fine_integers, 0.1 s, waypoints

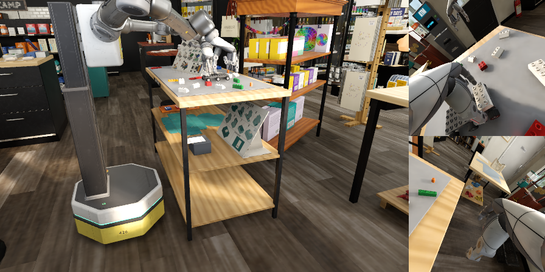R 559 -429 992, 0 0 -100, 97 -26 0, 55, tips 11 2 134, 16 100 136, 7 47 80, -11 44 71. L 630 32 915, 0 1 -100, -4 100 1, 52, tips 11 -3 134, 16 -96 135, 7 -48 73, -11 -44 66. Base. Camera 85 -1538 1167, 29 88 -38, 95 -32 -2
55910,-42918,99165,-24859,-19116,-7,5502,1069,232,13388,1639,9988,13556,657,4719,7991,-1066,4358,7146,63026,3156,91543,551,-31375,-145,5226,1087,-343,13383,1568,-9602,13546,711,-4776,7306,-1077,-4406,6561,0,0,0

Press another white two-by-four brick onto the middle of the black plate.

55886,-42918,99169,-24873,-19052,-43,5433,1007,174,13381,1638,10050,13550,660,4726,7912,-1065,4358,7155,63032,3152,91596,552,-31375,-143,5091,1040,-463,13373,1574,-9686,13573,712,-4772,7804,-1077,-4346,7000,13,-72,-4
